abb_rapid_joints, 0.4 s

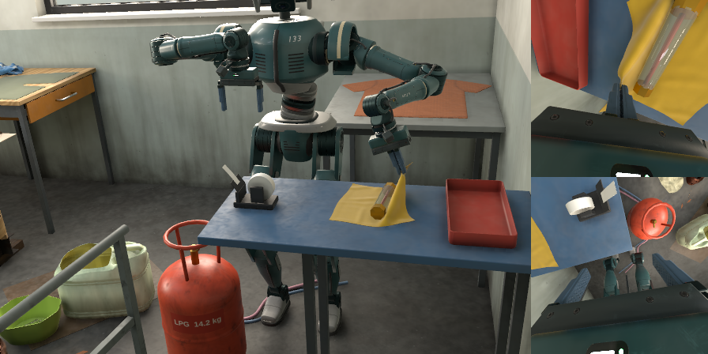R joints 100 20 -83 99 -79 99 -100, 415 -31 268, 0 0 -100, 0 -100 0, 110. L joints 45 69 -50 104 56 -100 29, 417 457 94, 0 36 -93, 1 -93 -36, 2. Torso joints 437. Base. Camera 1978 623 769, -86 -33 -40, -33 94 -7
T_ROB_R: MoveAbsJ [99.7,20.4,-82.8,98.6,-79.4,99.0,-100.4], vmax, fine, tool0;
T_ROB_R: g_MoveTo 110.0;
T_ROB_L: MoveAbsJ [44.6,69.1,-50.3,104.1,56.2,-100.4,28.6], vmax, fine, tool0;
T_ROB_L: g_MoveTo 2.2;
Set_torso [437.4];
Set_base [0.0,0.0,0.0];

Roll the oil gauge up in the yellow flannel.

T_ROB_R: MoveAbsJ [99.5,20.5,-82.8,98.7,-79.5,98.9,-100.3], vmax, fine, tool0;
T_ROB_L: MoveAbsJ [51.8,57.5,-63.9,108.3,42.3,-115.1,41.2], vmax, fine, tool0;
T_ROB_L: g_MoveTo 0.0;
Set_torso [438.5];
Set_base [0.2,0.1,0.0];
